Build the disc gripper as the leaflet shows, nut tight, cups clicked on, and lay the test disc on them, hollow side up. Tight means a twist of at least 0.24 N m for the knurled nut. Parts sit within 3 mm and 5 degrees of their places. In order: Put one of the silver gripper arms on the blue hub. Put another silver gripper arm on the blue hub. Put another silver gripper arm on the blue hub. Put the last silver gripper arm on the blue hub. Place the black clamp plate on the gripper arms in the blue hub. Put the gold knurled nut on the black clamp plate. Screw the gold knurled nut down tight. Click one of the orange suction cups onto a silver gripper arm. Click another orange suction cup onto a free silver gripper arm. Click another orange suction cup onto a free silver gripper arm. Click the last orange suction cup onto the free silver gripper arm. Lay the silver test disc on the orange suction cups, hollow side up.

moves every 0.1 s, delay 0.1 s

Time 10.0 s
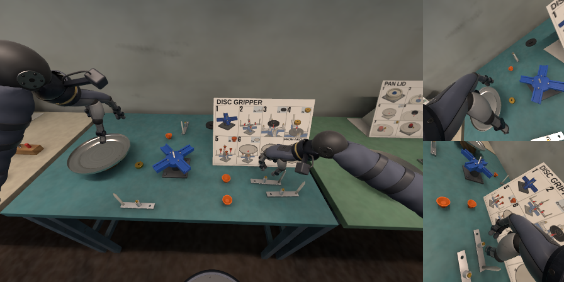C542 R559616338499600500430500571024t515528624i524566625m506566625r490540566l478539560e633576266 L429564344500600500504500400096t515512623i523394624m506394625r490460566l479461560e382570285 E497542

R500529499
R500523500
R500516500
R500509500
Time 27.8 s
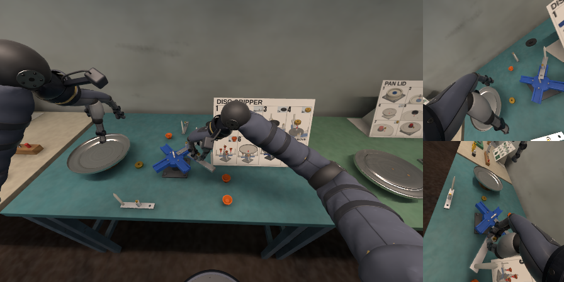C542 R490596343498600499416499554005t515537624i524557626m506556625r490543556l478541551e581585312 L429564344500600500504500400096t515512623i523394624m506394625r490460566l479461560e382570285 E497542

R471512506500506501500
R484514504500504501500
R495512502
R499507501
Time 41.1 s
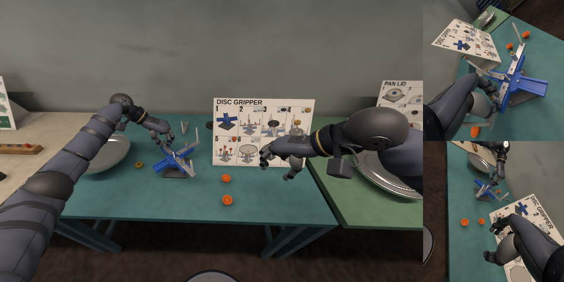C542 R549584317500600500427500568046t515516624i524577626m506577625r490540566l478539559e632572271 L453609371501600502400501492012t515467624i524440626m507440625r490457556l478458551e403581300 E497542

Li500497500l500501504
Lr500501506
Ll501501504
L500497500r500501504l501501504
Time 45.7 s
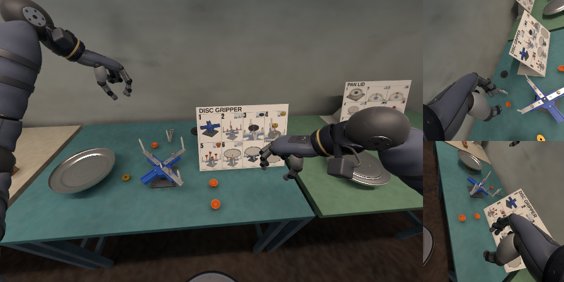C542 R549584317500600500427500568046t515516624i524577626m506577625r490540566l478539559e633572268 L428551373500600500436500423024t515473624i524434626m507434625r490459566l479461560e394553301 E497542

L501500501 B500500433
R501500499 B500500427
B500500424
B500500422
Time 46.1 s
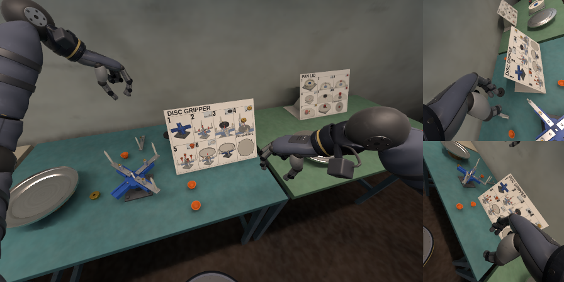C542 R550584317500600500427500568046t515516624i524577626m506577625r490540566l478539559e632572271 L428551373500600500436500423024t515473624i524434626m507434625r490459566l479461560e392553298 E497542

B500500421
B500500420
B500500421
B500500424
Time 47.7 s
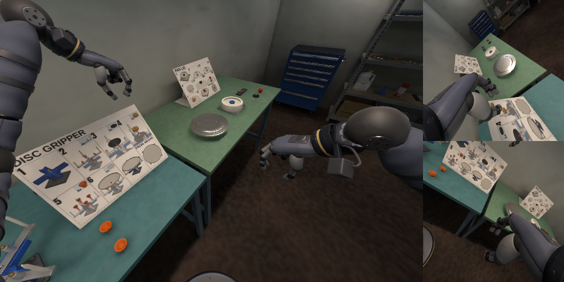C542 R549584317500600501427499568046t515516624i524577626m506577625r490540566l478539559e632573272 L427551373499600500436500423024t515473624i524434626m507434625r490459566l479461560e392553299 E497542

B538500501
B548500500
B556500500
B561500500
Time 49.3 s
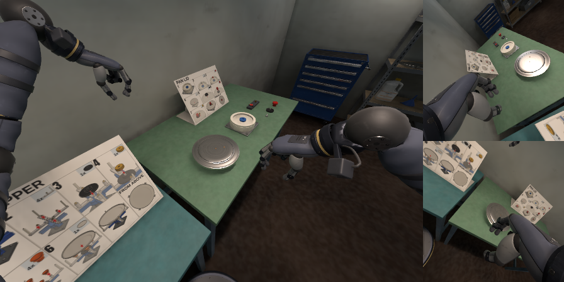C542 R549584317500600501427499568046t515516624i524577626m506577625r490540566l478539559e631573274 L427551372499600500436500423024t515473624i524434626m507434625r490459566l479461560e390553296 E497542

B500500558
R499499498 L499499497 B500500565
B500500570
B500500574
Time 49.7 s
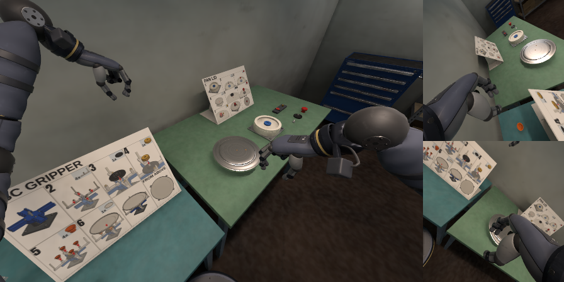C542 R549584317500600500427499568046t515516624i524577626m506577625r490540566l478539559e630573275 L427551372500600500436500423024t515473624i524434626m507434625r490459566l479461560e389553295 E497542

L499500501 B500500577
B500500578
B500500577
B500500574
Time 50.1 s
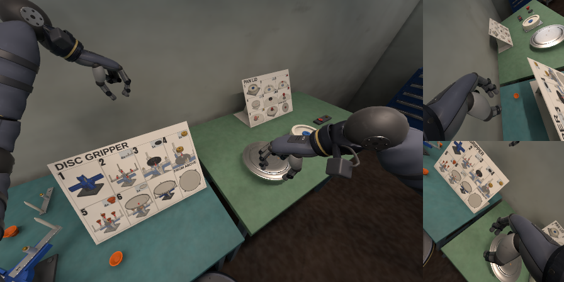C542 R549584317500600500427500568046t515516624i524577626m506577625r490540566l478539559e632573271 L427551372500600500436500423024t515473624i524434626m507434625r490459566l479461560e391553298 E497542

B500500571
B500500565
B500500558
B500500550
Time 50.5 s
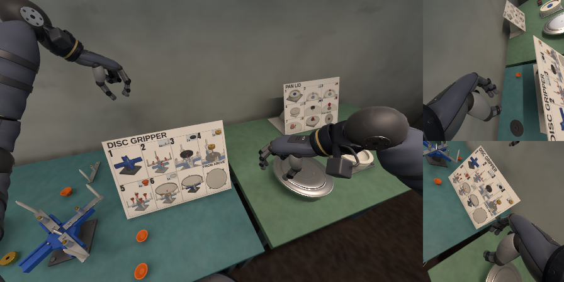C542 R549584317500600500427500568046t515516624i524577626m506577625r490540566l478539559e632573272 L427551372500600500436500423024t515473624i524434626m507434625r490459566l479461560e392553298 E497542

B500500541
L502500500 B500500531
B500500520
R502500500 B500500509
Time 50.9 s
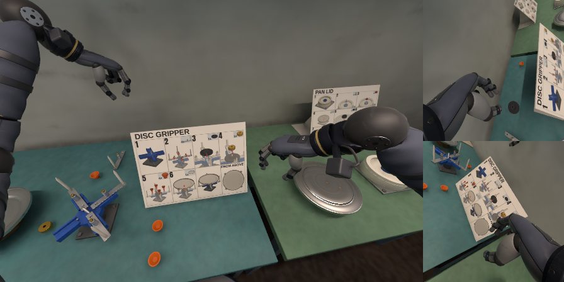C542 R549584317500600500427500568046t515516624i524577626m506577625r490540566l478539559e632573272 L427551372500600500436500423024t515473624i524434626m507434625r490459566l479461560e392553298 E497542

L502499500
L502499500
hold
hold
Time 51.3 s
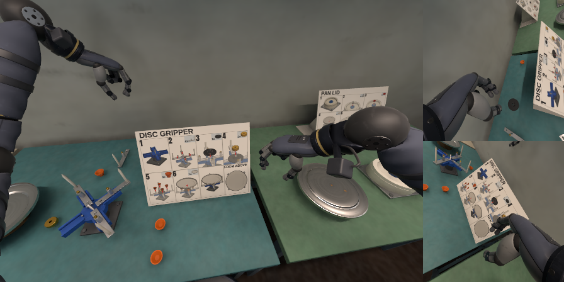C542 R549584317500600500427499568046t515516624i524577626m506577625r490540566l478539559e632573271 L427551373500600500436500423024t515473624i524434626m507434625r490459566l479461560e392553298 E497542

hold
E506501
E527503
E558506
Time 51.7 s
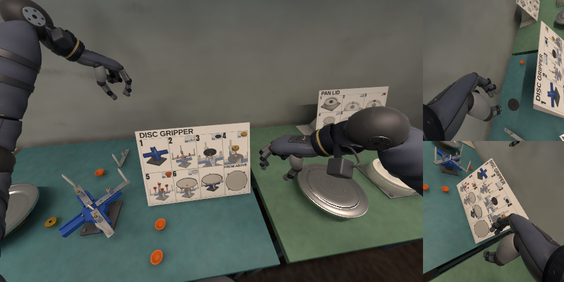C543 R550584316500600500428499569046t515516624i524577626m506577625r490540566l478539559e633573270 L429551374500600500435500424024t515473624i524434626m507434625r490459566l479461560e393553300 E498542

E588510
E603512
E598511
E572508
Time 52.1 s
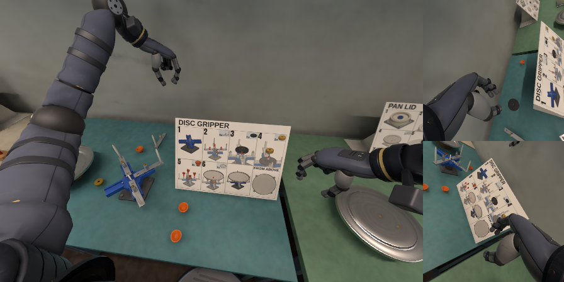C545 R577583294500600501457499590046t515516624i524577626m506577625r490540566l478539559e637572221 L484551391500600500412500453024t515473624i524434626m507434625r490459566l479461560e424552335 E519545

hold
hold
hold
hold
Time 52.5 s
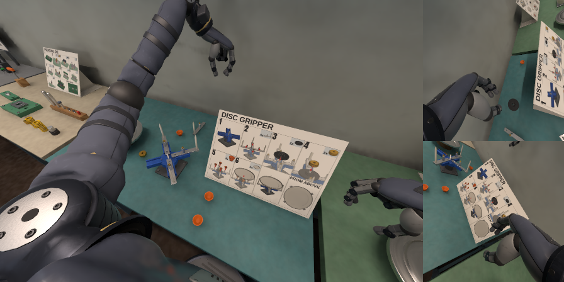C546 R587583280500600501475499597046t515516624i524577626m506577625r490540566l478539559e632572197 L514550392500600500405500470024t515473624i524434626m507434625r490459566l479461560e444552348 E530546

hold
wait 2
Le496497500
Re500501500 Le490489498
Le486483497
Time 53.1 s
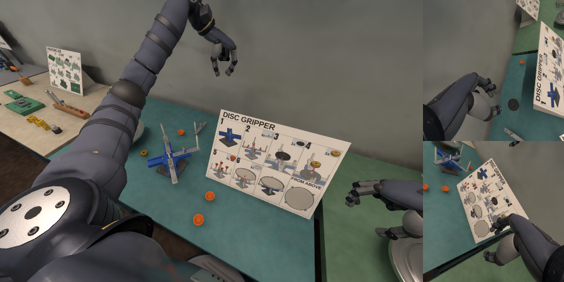C546 R587583279500600501475499597046t515516624i524577626m506577625r490540566l478539559e632572196 L515550392500600500404500471024t515473624i524434626m507434625r490459566l479461560e444551348 E530546

Le485482496
Le487482496
Le489483496
Le491483496
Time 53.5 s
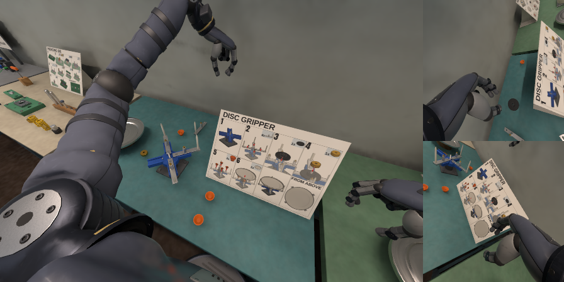C546 R587583279500600501475499597046t515516624i524577626m506577625r490540566l478539559e632572196 L515550392499600500404499471024t515473624i524434626m507434625r490459566l479461560e437542347 E530546

Le491482495
L500499500e491482494
Le494482495
Le494482494
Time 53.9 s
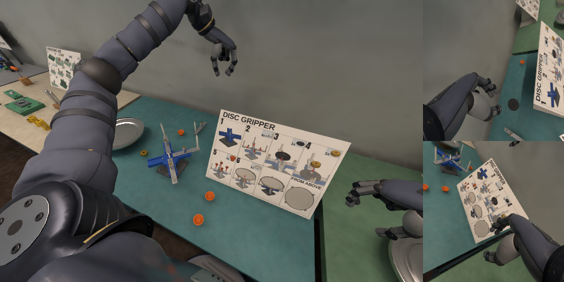C546 R587583279500600501475499597046t515516624i524577626m506577625r490540566l478539559e632572196 L515550392499600500404499471024t515473624i524434626m507434625r490459566l479461560e434534344 E530546

Le495482494
Le495482493
Le497484494
hold
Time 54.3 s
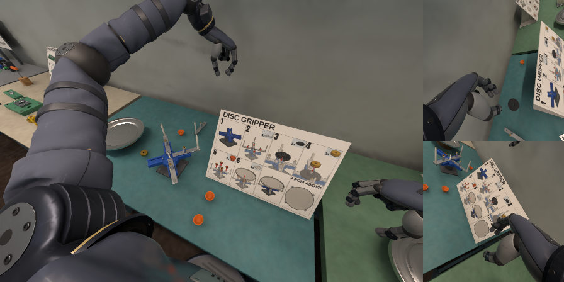C546 R587583279500600501475499597046t515516624i524577626m506577625r490540566l478539559e632572196 L515550392499600500404499471024t515473624i524434626m507434625r490459566l479461560e432526342 E530546

hold
hold
L497506503
L495512506
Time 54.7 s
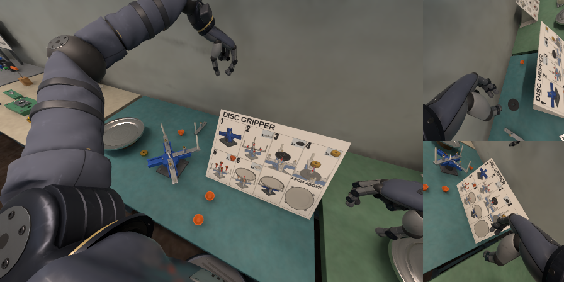C546 R587583279500600501475499597046t515516624i524577626m506577625r490540566l478539559e632572196 L515550392500600500404500471024t515473624i524434626m507434625r490459566l479461560e432526341 E530546

L491519510500499500500
L488527514500498500500
L485534517500496500500e491512500
L483539520500494500500
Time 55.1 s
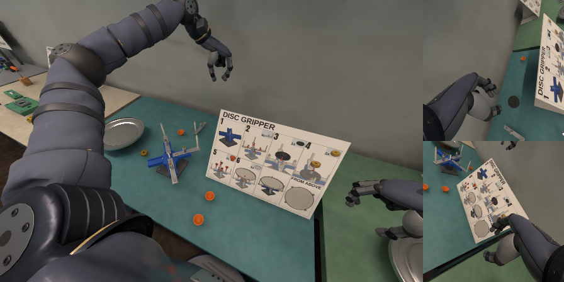C546 R587583279500600501475499597046t515516624i524577626m506577625r490540566l478539559e632572196 L511558396499600500405499469024t515473624i524434626m507434625r490459566l479461560e430530342 E530546

L482540522501492500500
L481541522501491500500
L481540522500490500500
L480540522500489500500e495512500
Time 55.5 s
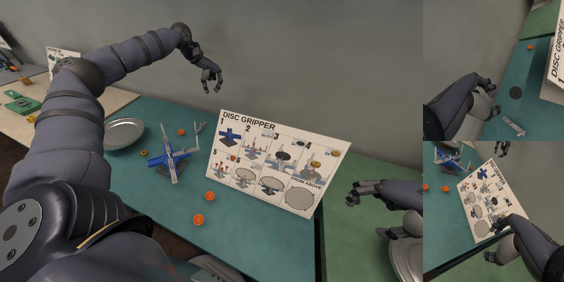C546 R587583279500600501475499597046t515516624i524577626m506577625r490540566l478539559e632572196 L503578407499600500410499457024t515473624i524434626m507434625r490459566l479461560e425539342 E530546

L481540522500489500500e497511500
L482540522501490499500e499515502
L482541521501491500500e501515502
L483541519501491500500
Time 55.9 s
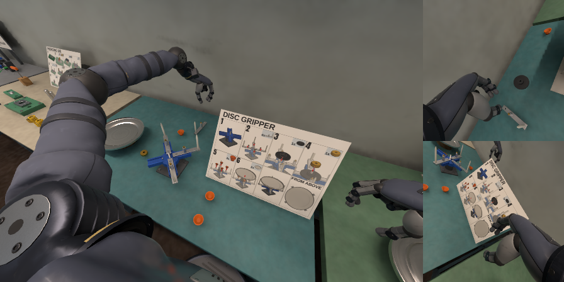C546 R587583279500600501475499597046t515516624i524577626m506577625r490540566l478539559e632572196 L496594415500600500417500445024t515473624i524434626m507434625r490459566l479461560e425543343 E530546

L488538514500493500500
L493533509500495500500
L497525505501497500500
L498517502501498500500
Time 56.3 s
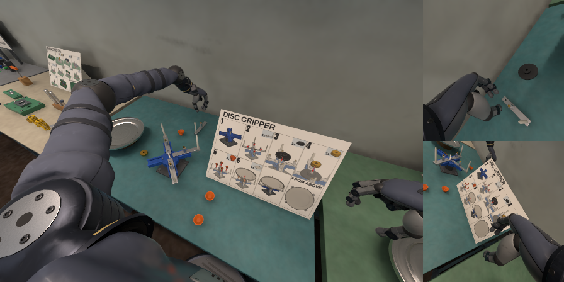C546 R587583279500600501475499597046t515516624i524577626m506577625r490540566l478539559e632572196 L490611422500600499423500436024t515473624i524434626m507434625r490459566l479461560e427549344 E530546

L499509500
L500504500
hold
hold
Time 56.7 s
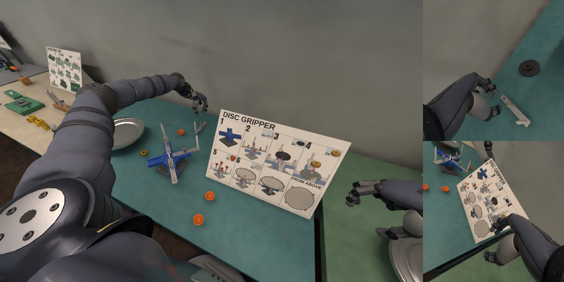C546 R587583279500600501475499597046t515516624i524577626m506577625r490540566l478539559e632572196 L490616423500600500424500435024t515473624i524434626m507434625r490459566l479461560e427552344 E530546

hold
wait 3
L499506499
L499513499
L499522499
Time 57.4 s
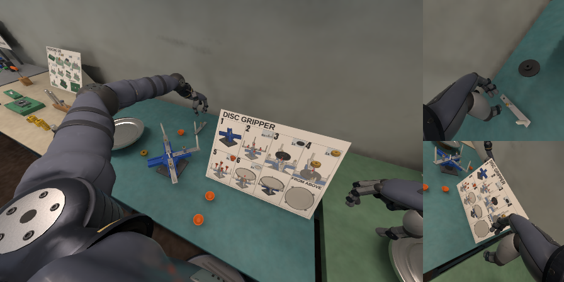C546 R587583279500600501475499597046t515516624i524577626m506577625r490540566l478539559e632572196 L489617422500600500424500435024t515473624i524434626m507434625r490459566l479461560e427552344 E530546

L500528500e505510501
L500531500e508511503
L501530499
L500524499
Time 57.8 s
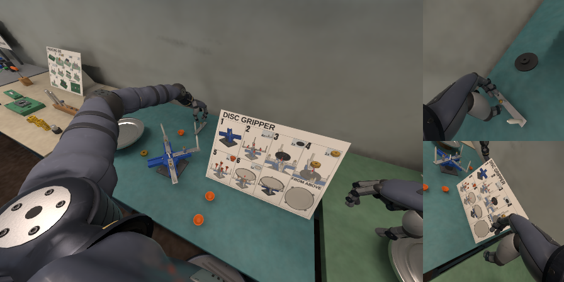C546 R587583279500600501475499597046t515516624i524577626m506577625r490540566l478539559e632572196 L489628422500600500424500435024t515473624i524434626m507434625r490459566l479461560e429557344 E530546

L500516500500500500500
L500509500
L500504500
hold
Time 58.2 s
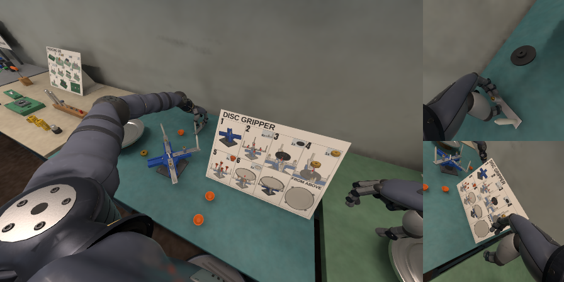C546 R587583279500600501475499597046t515516624i524577626m506577625r490540566l478539559e632572196 L489637422500600500424500435024t515473624i524434626m507434625r490459566l479461560e431561345 E530546

hold
Lt500495500i500506500m500504500
Lm500505500
Lt500495500i500507499m500505500
Lt500495500i500507500m500505500
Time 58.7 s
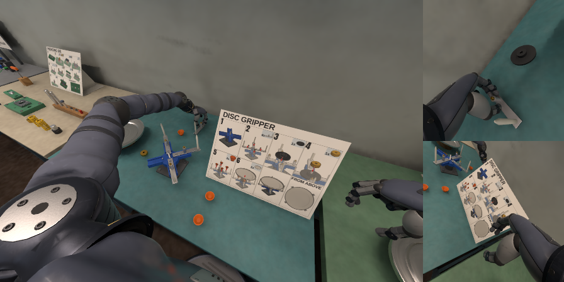C546 R587583279500600501475499597046t515516624i524577626m506577625r490540566l478539559e632572196 L489637422500600500424500435015t515469624i524439626m507438625r490459566l479461560e431561345 E530546

Lt500496500i500506500m500505500
Lt500495500i500506500m500505500
Lt499500500i499500499m500505500
Lt500497499i499504499m500501500
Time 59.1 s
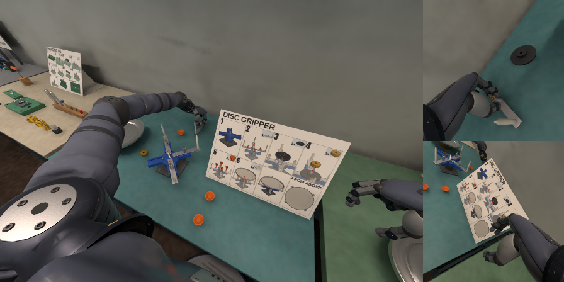C546 R587583279500600501475499597046t515516624i524577626m506577625r490540566l478539559e632572196 L489636422500600500424500435007t515466625i525444626m507443626r490459566l479461560e431561345 E530546

Lt501492497i499505498m499502498r500500499l500499499
Lt501489497i499506498m499502498r500500497l501500497
Lm500503498l501500497
L500498500r500500497l501499497
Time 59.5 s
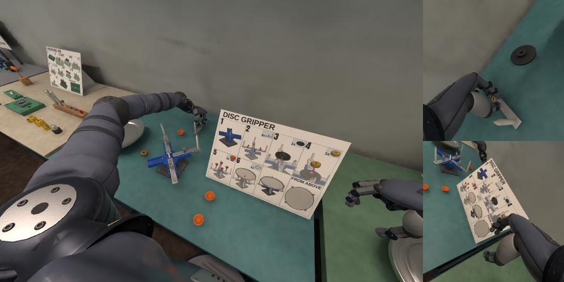C546 R587583279500600501475499597046t515516624i524577626m506577625r490540566l478539559e632572196 L489637422500600500424500435006t515465624i524445626m506443625r490459565l479461558e431561345 E530546

L500496500i498506498m500504498r500500497l501500497
L500491500r500500497l500500498
L500486499r500500497l500500498
L500482499
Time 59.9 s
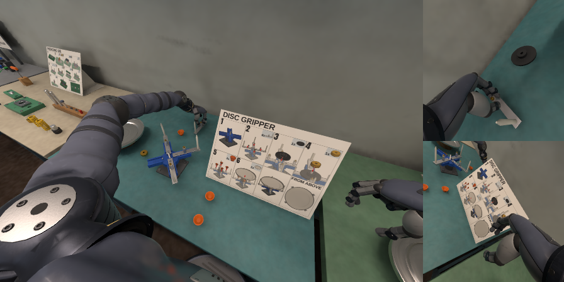C546 R587583279500600500475500597046t515516624i524577626m506577625r490540566l478539559e632572196 L489635422500600500424500435006t515465625i524445626m506443625r490460561l479461555e430560344 E530546

L501481500t502490497r500499497l500499498
L500486500t502489496m500505498l500499498
L500494500t502488496i499507498r500499498
L500498500r500499498l500499499
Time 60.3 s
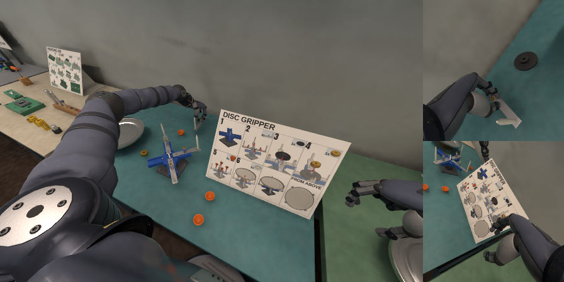C546 R587583279500600501475499597046t515516624i524577626m506577625r490540566l478539559e632572196 L489628422500600500424500435005t515464624i524445626m506443625r490459557l478460552e428557344 E530546

Ll500499499
Lr499499499
hold
L500498500
L499493499
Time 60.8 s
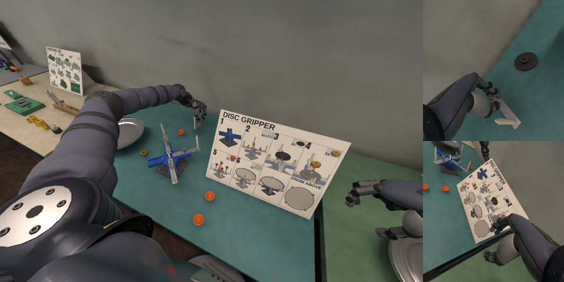C546 R587583279500600501475499597046t515516624i524577626m506577625r490540566l478539559e632572196 L489627422500600500424500435005t515464624i525445626m506443625r490458556l478458551e428557344 E530546

L497486496500501500500
L493479489500503500500
L488474481500504500500e475485490
L481472472499506500500e466485484
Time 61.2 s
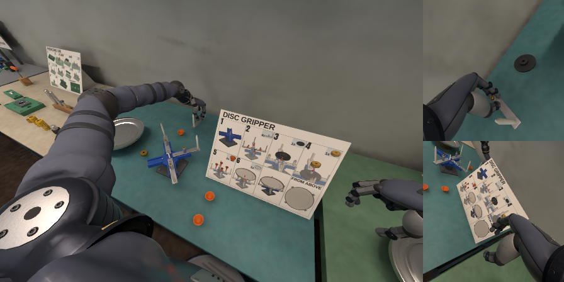C546 R587583279500600500475500597046t515516624i524577626m506577625r490540566l478539559e632572196 L488622420500600500423500436005t515464624i525445626m506443625r490458556l478458551e424554343 E530546

L477473465499509499500e463489478
L474475461499511499500
L474478459499512500500
L474480459498512500500
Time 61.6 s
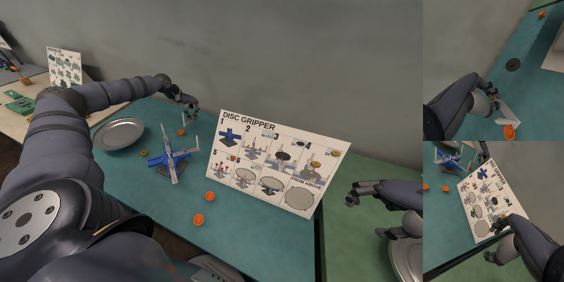C546 R587583279500600500475500597046t515516624i524577626m506577625r490540566l478539559e632572196 L478610406500600500416500446005t515464624i525445626m506443625r490458556l478458551e408549334 E530546

L473482458498513499500
L473484457498514499500
L473486457498514500500
L473489456498513500500
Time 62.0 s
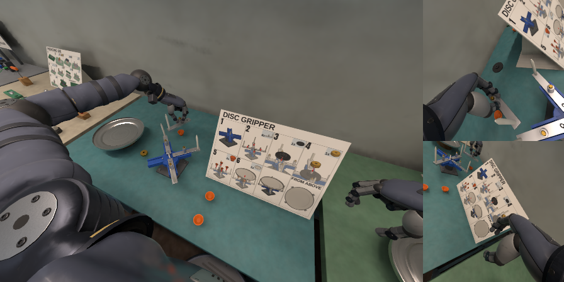C546 R587583279500600501475500597046t515516624i524577626m506577625r490540566l478539559e632572196 L465602385501600498406500466005t515464624i525445626m506443625r490458556l478458551e391551317 E530546

L473492455498513499500
L473495455498513499500
L473499455499513500500e483510463
L474506455499512500500e485512463
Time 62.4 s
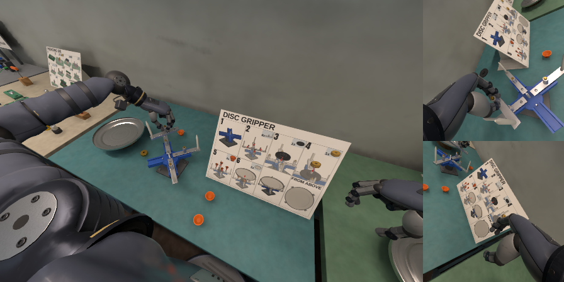C546 R587583279500600500475500597046t515516624i524577626m506577625r490540566l478539559e632572196 L453599366501600497401501484005t515464624i525445626m506443625r489458556l478458551e381553301 E530546

L476513458498510500500e487511463
L482521467498508500500e491506471
L488526477498506500500
L494523488499504500500
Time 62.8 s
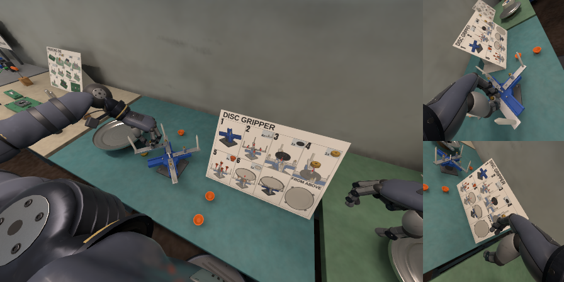C546 R587583279500600501475499597046t515516624i524577626m506577625r490540566l478539559e632572196 L444604351501600496400501497005t515464624i525445626m506443625r490458556l478458551e377557290 E530546

L498517496
L499511498
L499505500t502488496i497507497r500499500
L500501500
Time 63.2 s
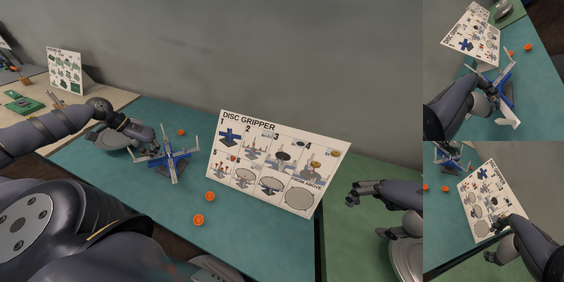C546 R587583279500600500475500597046t515516624i524577626m506577625r490540566l478539559e632572196 L442613347501600495400501500005t515464624i525445626m506443625r490458556l478458551e377557287 E530546

hold
hold
L500500500
hold
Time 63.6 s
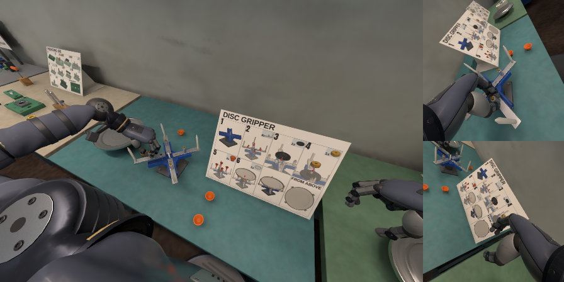C546 R587583279500600501475499597046t515516624i524577626m506577625r490540566l478539559e632572196 L442613347501600495400501500005t515464624i524445626m506443625r490457556l478458551e377557287 E530546

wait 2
L500504499500501500500
L501508498
L501508499
L500507500
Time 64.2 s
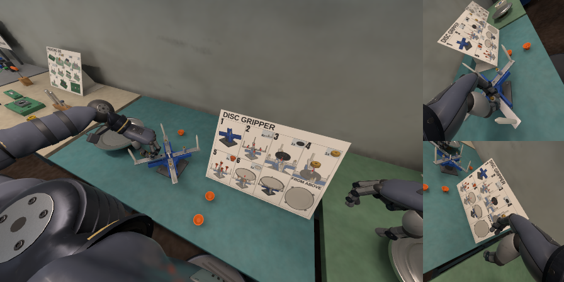C546 R587583279500600501475499597046t515516624i524577626m506577625r490540566l478539559e632572196 L442615347501600495400501501005t515464624i524445626m506443625r490457556l478458551e377556287 E530546

L500506500
L500504500
L500503500
L500502499
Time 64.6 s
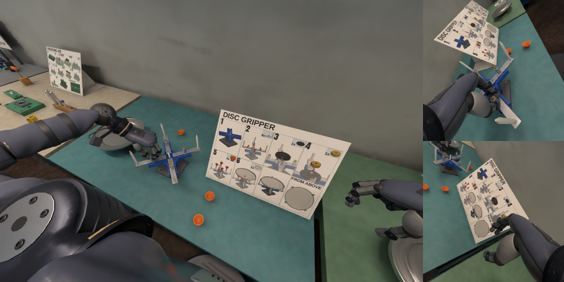C546 R587583279500600501475499597046t515516624i524577626m506577625r490540566l478539559e632572196 L442618347501600495400501501005t515464624i524445626m506443625r490457556l478458551e377556288 E530546

hold
L500500500
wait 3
Lt501494499i499504499m500503499
Lt500501500i500501500m500501500
Lt500501500i500499500m500498500
Lt500502500i500497500m500497500
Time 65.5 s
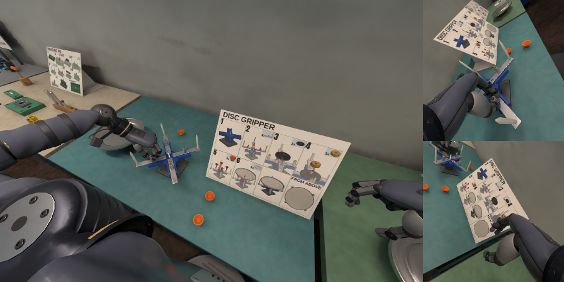C546 R587583279500600501475499597046t515516624i524577626m506577625r490540566l478539559e632572196 L442618347501600495400501501008t515466625i524444626m506442625r490457556l478458551e377556288 E530546

Lt500503500i500496500m500496500
Lt500507500i500490500m500493500r500501502l500501501
Lt500504500i500492499m500495500r500500504l501503503
Lr500501504l501502505
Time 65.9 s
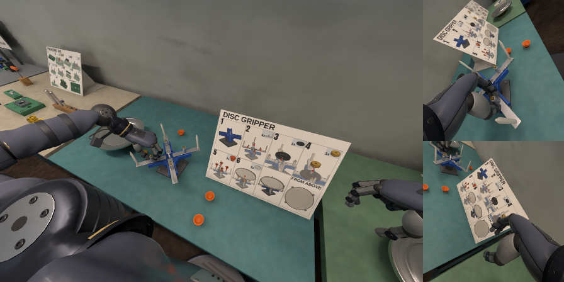C546 R587583279500600501475499597046t515516624i524577626m506577625r490540566l478539559e632572196 L442618347501600495400501501021t515472625i524436626m506436625r490458558l478460552e377556288 E530546

Li500499500l501501503
Lr500503504l500500502
L500497500l500500502
L500492500r500501504
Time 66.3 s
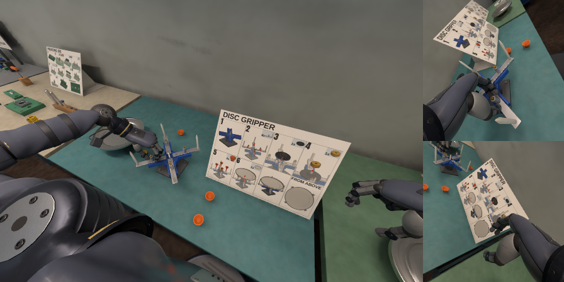C546 R587583279500600501475499597046t515516624i524577626m506577625r490540566l478539559e632572196 L442618347501600495400501501022t515472625i524434626m506435625r490460563l478461556e377556288 E530546

L500483500l501500502
L500473500
L505469503r500500501l501500502
L514470510
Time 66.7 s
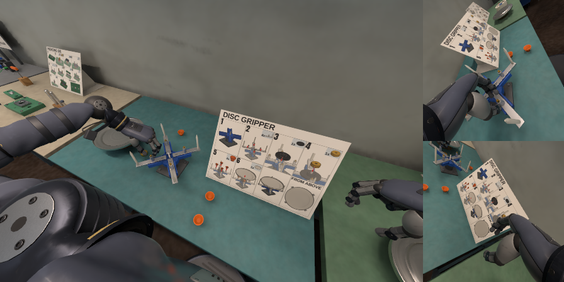C546 R587583279500600501475499597046t515516624i524577626m506577625r490540566l478539559e632572196 L443609347501600496400501501022t515472625i524434626m506435625r490460565l479461558e377556287 E530546

L524476520t500508500i500493500m500492500l500500501
L532485529500499500500t500509500i500491500m500491500
L537493534500497500500
L538497535501495501500m500497500
